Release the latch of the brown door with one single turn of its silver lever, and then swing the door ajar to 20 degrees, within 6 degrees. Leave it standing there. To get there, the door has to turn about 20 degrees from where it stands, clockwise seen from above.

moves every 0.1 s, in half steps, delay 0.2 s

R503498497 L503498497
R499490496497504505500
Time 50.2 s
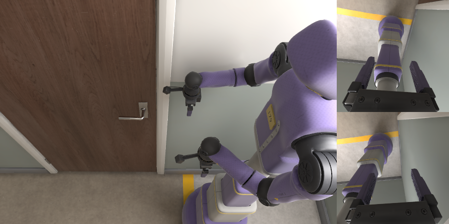C560 R534755403500600500500500600068e590702406 L545757339499600500500500600068e587708302

R492476492494508510500
R482460488488516516500
R474444486483522523500
R467432484479526528500
R462424481475530531500
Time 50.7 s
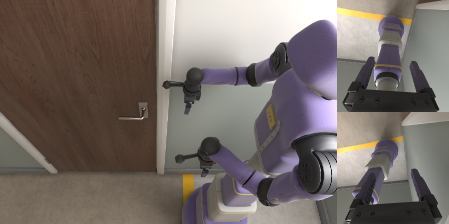C560 R530747401488599492511509599068e592702406 L545757339499600500500500600068e587708302

R460418484474532534500
R459416484474534536500 L501500498
R459416486474534536500
R459414486474532536500
R458414488474532536500
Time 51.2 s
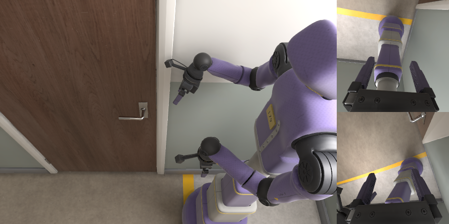C560 R518724398453586479532539586068e593704402 L545757339499600500500500600068e587708302

R458414490474532536500
R460412490474532536500
R461412492474534536500
R461412494474534536500
R462410496474532536500
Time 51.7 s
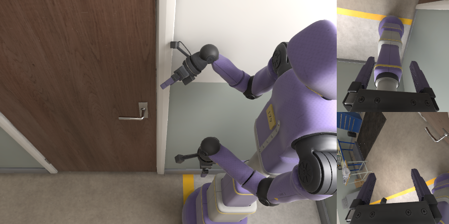C560 R506701396422559481538569561068e587707393 L545757339499600500500500600068e587708302

R464410497474532536500
R464410497474534536500
R465410499474534536500e451486439
R465410501474532536500e450480437
R467410500476532535500
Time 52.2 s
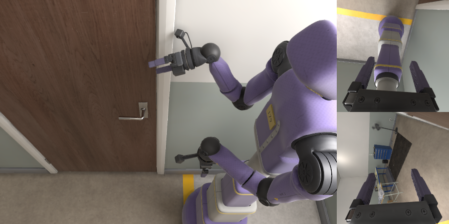C560 R495677396404527498526592531068e575705380 L545757339499600500500500600068e587708302

R469410502476534535500e456472450
R471418501478532533500e464476472
R478428502481526530500e468478488
R484444502484520525500e475482490
R490462503490514517500e481486492
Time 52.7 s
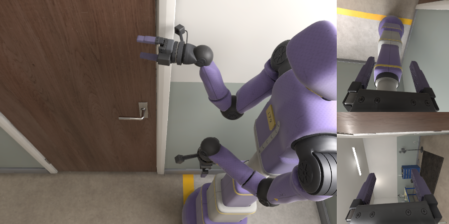C560 R485653397403498526499600504068e563698369 L545757339499600500500500600068e587708302

R496478501494508510500e488490495
R502490499
hold
hold
hold
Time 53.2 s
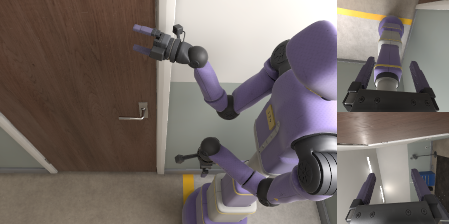C560 R484649398405493531493600500068e561696368 L545757339499600500500500600068e588708302

hold
R503498497
R505496497
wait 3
R506500498 L504500499
R506506498e498508509 L504504499e496506501
R503512497e498516517 L502512499e496514501
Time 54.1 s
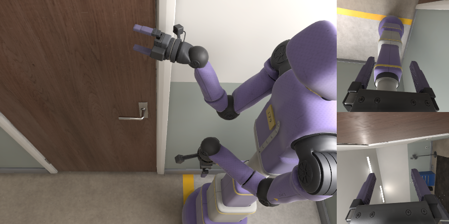C560 R484649398405493531493600500068e561696368 L545757339499600500500500600068e588708302

R501516498e496522518 L502518499e496520501
R502524499e497526511 L501524498e496526501
R504530499e497532505 L503530497e496532501
R505534497e498536501 L504536499e496536501
R505540497e500540500 L502542499e496538501
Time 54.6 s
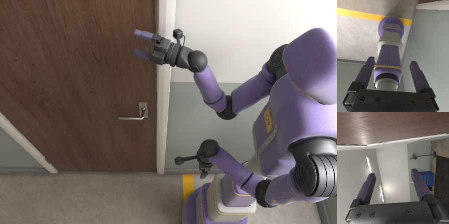C560 R484656398405493531493600500068e561703371 L545764339499600500500500600068e588714302

R503546497e502542499 L501546498e494540502
R502548499e504544499 L503548497e496540501
R504542499e500540500 L504542499e496540501
R504540499e498538501 L502540499e496540501
R503538497e498538499 L502538499e496540501
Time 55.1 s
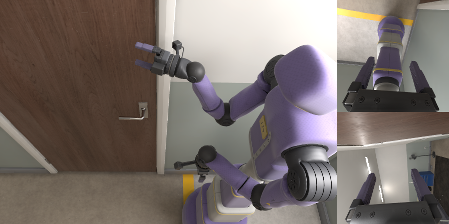C560 R484668398405493531493600500068e562715371 L545777339500600500500500600068e587726302

R503538497e496538499 L502538499e496540501
R504538499e496538501 L503538497e496540501
R504538499e498538501 L503540497e496540501
R503536497e496538501 L502538499e496538501
R503538497e498538501 L502538499e496540501
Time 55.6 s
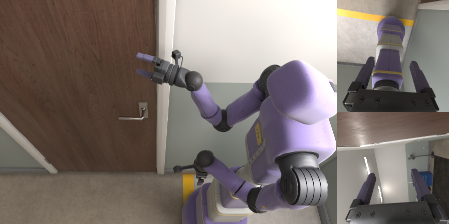C560 R484680398405493531493600500068e562727371 L545788339499600500500500600068e588737302

R504538499e498538501 L502538499e496540501
R504540499e498540501 L503540497e496540501
R502540499e498540501 L504538499e496540501
R501538498e496538499 L502538499e496540501
R503538497e498538499 L501540498e496540501
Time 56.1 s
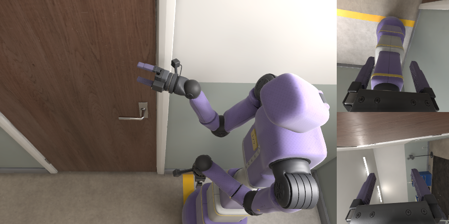C560 R484692398405493531493600500068e562738371 L545800339499600500500500600068e587748302

R504540499e498540501 L501540498e496540501
R504538499e496538501 L504538499e496540501
R504536499e496538501 L502536499e496540501
R503540497e498540501 L502540499e496540501
R503540497e498540501 L502540499e496540501
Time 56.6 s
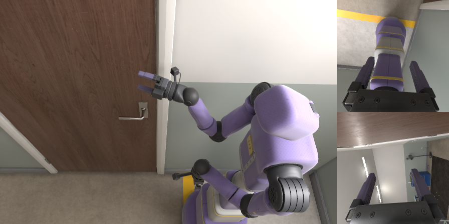C560 R484702398405493531493600500068e562749371 L545810339499600500500500600068e587760302

R504536499e496538499 L504538499e496540501
R504538499e496538499 L503540497e496540501
R502538499e496540501 L501540498e496540501
R502540499e498540501 L502540499e496540501
R503538497e498538501 L502538499e496540501
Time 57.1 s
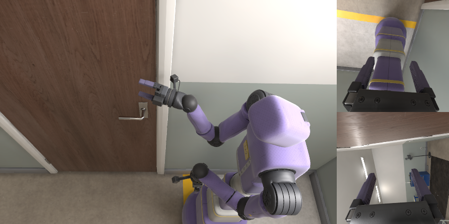C560 R484714398405493531493600500068e562761371 L545822339499600500500500600068e587771302

R503538497e498538501 L502538499e496540501
R504538499e498540501 L504538499e496540501
R504538499e496540501 L502538499e496540501
R502538499e496540499 L501538498e496540501
R502540499e496540499 L501540498e496540501
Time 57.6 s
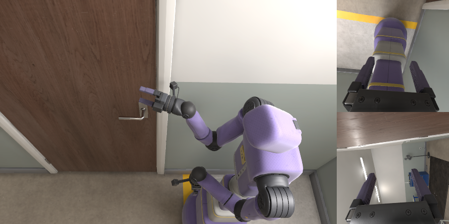C560 R484725397405493531493600500068e562772371 L545833339499600500500500600068e587783302

R503540497e498540501 L502542499e496540501
R503536497e496538501 L502536499e496540499
R504536499e494538500 L502536499e496540499
R504538499e496540499 L504540499e496542501
R502538499e496540501 L503540497e498542501
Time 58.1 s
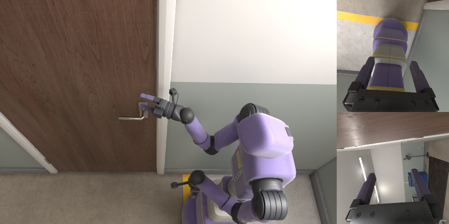C560 R484736397405493531493600500068e561784371 L545844339499600500500500600068e587794302

R502538499e496540501 L501538498e496540501
R503534497e494538502 L502534499e496540501
R503528497e488534501 L502528499e496540501
R504520499e488528501 L502524499e496534501
R504514499e494518500 L501518498e496520501
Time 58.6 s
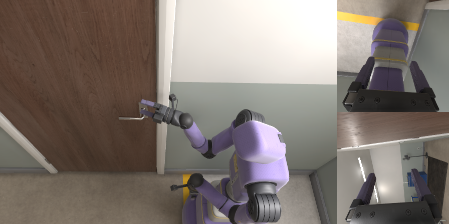C560 R484747397405493531493600500068e560795371 L545855339499600500500500600068e587806302

R502508499e498510501 L501510498e496510501
hold
L502500499
R503500497
hold
hold
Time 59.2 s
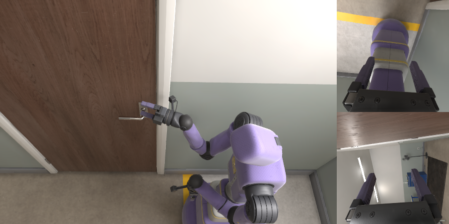C560 R485749397405493531493600500068e559798371 L545857339499600500500500600068e587809302

R502500499
R502506499 L502506499
R502516499e498516501 L502516499e496516501
R504526499e494530502 L502526499e496530499
R502534499e494538500 L502534499e496540499
R501542498e498542499 L502544499e498542501
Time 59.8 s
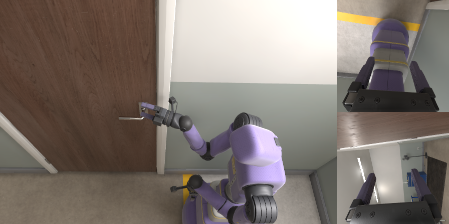C560 R485753398405493531493600500068e559802371 L545861339499600500500500600068e587812302

R501552498e504548499 L501552498e498542501
R504550499e504546499 L503550497e496542501
R504542499e498542501 L504542499e496540501
R502538499e496540501 L502538499e496540501
R502538499e496540501 L502538499e496540501
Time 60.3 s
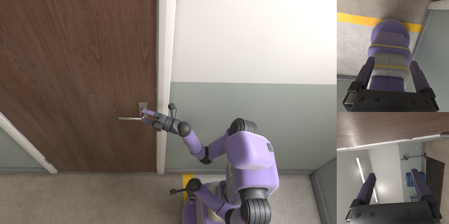C560 R484766397405493531493600500068e560814371 L545874339499600500500500600068e587824302

R501538498e494540500 L502538499e496540501
R501538498e494540500 L502538499e496540499
R504540499e496542501 L501540498e496540499
R504538499e494540502 L501538498e496540501
R502536499e494540500 L502538499e496540501
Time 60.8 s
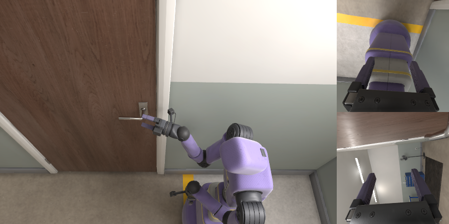C560 R484777397405493531493600500068e559826371 L545885339499600500500500600068e587835301

R502538499e494540500 L502538499e494540502
R503540497e496542499 L502540499e494540502
R503536497e494540500 L502538499e496540501
R502536499e492540500 L501538498e496540501
R502536499e492540502 L501538498e496540499
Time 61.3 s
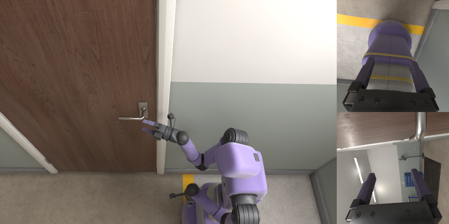C560 R484788397405494531493600500068e558838371 L545896339500600500500500600068e587847301

R504538499e494542502 L500538500e494540500
R504534499e492540500 L500536500e494540502
R502526499e484534500 L500528500e496540501
R502514499e486524502 L502516499e496530501
R504504499
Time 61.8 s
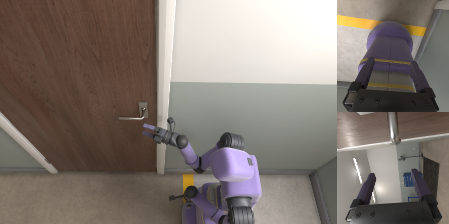C560 R484798397405493531493600500068e556849371 L545906339499600500500500600068e586858301

hold
hold
hold
L500500500
R499500502500500500480
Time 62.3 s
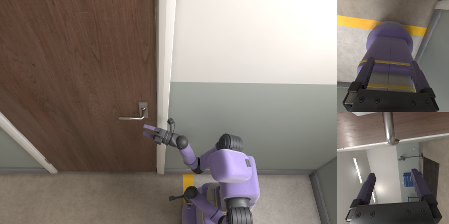C560 R485799397405493531493600500068e555850371 L545907339499600500500500600068e586860301

R482500519
R463500539500500500477
R455498549
R459496550
R468496542
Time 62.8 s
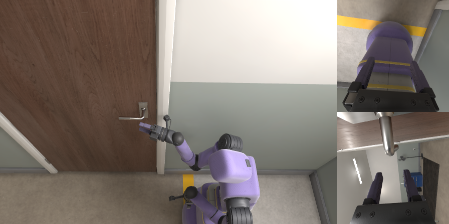C560 R477799405405494531493600500039e551848377 L545907339499600500500500600068e586860301

R475496529
R484496519
R492498510
R499498504
hold
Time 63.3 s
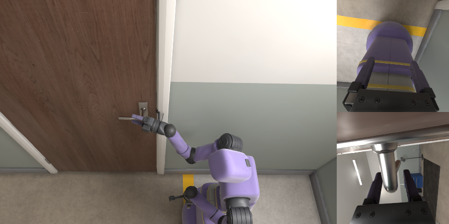C560 R470799413405494531493600500039e547845383 L545907339499600500500500600068e586860301

hold
R501498498500500500460
hold
hold
hold
hold
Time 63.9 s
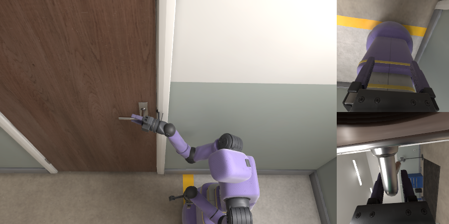C560 R470798413405494531493600500016e547845383 L545907339499600500500500600068e586860301

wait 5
R503496497
hold
hold
R503500497500500492500
R503506497501500481500
R503512497501500471500
R506514498501500465500
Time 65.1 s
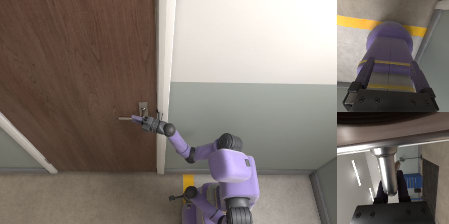C560 R470799413405498531498600500015e546844383 L545907339499600500500500600068e586860301

R506516498500500463500
R508516498500500463500e476470519
R508516500500500461500
R510516499500500463500
R510514499499500465500
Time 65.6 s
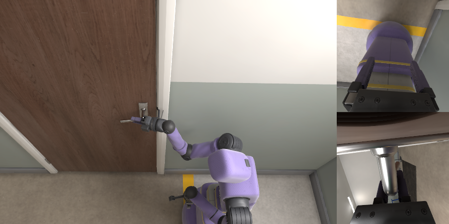C560 R471804413411532531534594500015e540836387 L545907339499600500500500600068e586860301

R512512499500500469500
R510508497500500477500
R508504498500500485500
R506502498
R506500498499500498500
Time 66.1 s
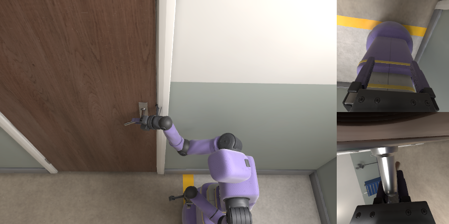C560 R472807413420552531555584500015e536830389 L545907339499600500500500600068e586860301

hold
hold
R504500491499502498500
R503500481500504500500
R501498465501506502500
R498498453499506504500
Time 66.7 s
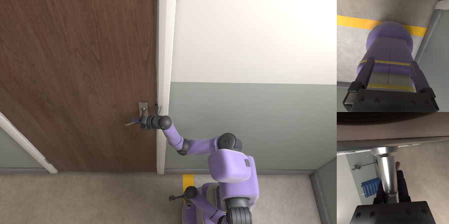C560 R472807412422554532557582500015e536830388 L545907339499600500500500600068e586860301

R494494439499508513500
R490492430501508518500
R485488421503510526500
R482486416502512532500
R479484412503510534500e512510458
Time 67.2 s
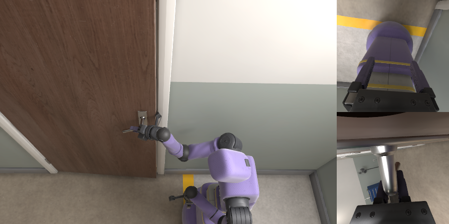C560 R470806398420545540547588496015e537833377 L545907339499600500500500600068e586860301

R477484411505510534500e507502463
R476484415507510533500
R474484418507510533500
R476484424506508530500e490478478
R478488431506506523500e486470485
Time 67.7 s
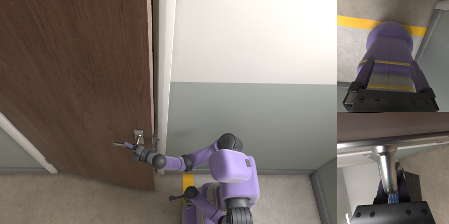C560 R463802376417516554517599496015e539833366 L545907339499600500500500600068e586860301

R481490445505506517500e488466478
R484492455504504514500
R488494464503502510500
R493494473502500508500
R495496483502498506500e491482498
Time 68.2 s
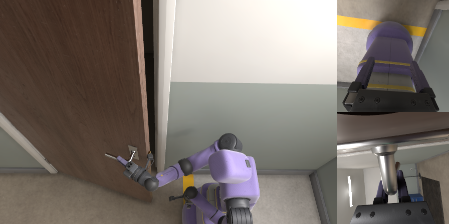C560 R457799360421497561498600501015e536824360 L545907339499600500500500600068e586860301

R499496490501498504500e491486504
R501496496501498502500
hold
hold
R504496499501498502519
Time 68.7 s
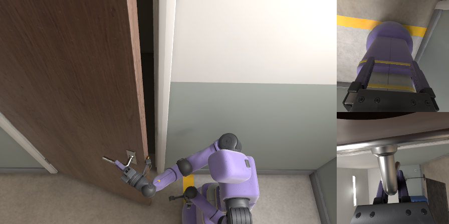C560 R456799357422494562494600502015e534821359 L545907339499600500500500600068e586860301

hold
hold
hold
R502500501
hold
R504500499500500500534
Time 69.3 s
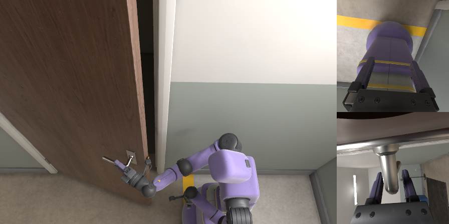C560 R456798357422494562494600502034e534822359 L545907339499600500500500600068e586860301

R517500485500498500500
R531500467500494500500
R540502448500484500500e512520497
R545504436500476500500e513526503
R545504436500470500500
